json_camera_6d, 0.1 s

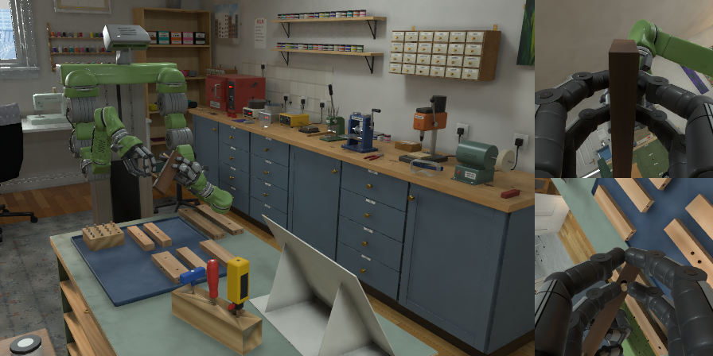R -433 -21 1755, 62 78 -7, -73 60 32, 0, tips 19 -5 146, 18 8 146, -18 10 146, -18 -10 147. L -356 -52 1846, -68 -59 -43, -67 27 70, 12, tips 19 13 145, 18 -15 145, -18 -15 145, -18 14 145. Base. Camera 747, 2 -96 -28
{"right": {"position": [-0.433, -0.021, 1.755], "rotation": [-0.293, 0.148, -0.945, -0.732, 0.602, 0.321], "gripper": 0.000, "thumb": [0.019, -0.005, 0.146], "index": [0.018, 0.008, 0.146], "middle": [-0.018, 0.010, 0.146], "ring": [-0.018, -0.010, 0.147]}, "left": {"position": [-0.356, -0.052, 1.846], "rotation": [0.299, -0.759, 0.578, -0.666, 0.268, 0.696], "gripper": 0.012, "thumb": [0.019, 0.013, 0.145], "index": [0.018, -0.015, 0.145], "middle": [-0.018, -0.015, 0.145], "ring": [-0.018, 0.014, 0.145]}, "base": [0.000, 0.000, 0.000]}

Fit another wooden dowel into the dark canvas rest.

{"right": {"position": [-0.432, -0.019, 1.753], "rotation": [-0.293, 0.148, -0.945, -0.732, 0.602, 0.321], "gripper": 0.000, "thumb": [0.019, -0.003, 0.146], "index": [0.018, 0.004, 0.145], "middle": [-0.018, 0.006, 0.145], "ring": [-0.018, -0.006, 0.145]}, "left": {"position": [-0.356, -0.052, 1.846], "rotation": [0.299, -0.758, 0.579, -0.666, 0.269, 0.696], "gripper": 0.000, "thumb": [0.019, -0.028, 0.116], "index": [0.019, 0.040, 0.088], "middle": [-0.017, 0.041, 0.087], "ring": [-0.017, -0.041, 0.094]}, "base": [0.000, 0.000, 0.000]}
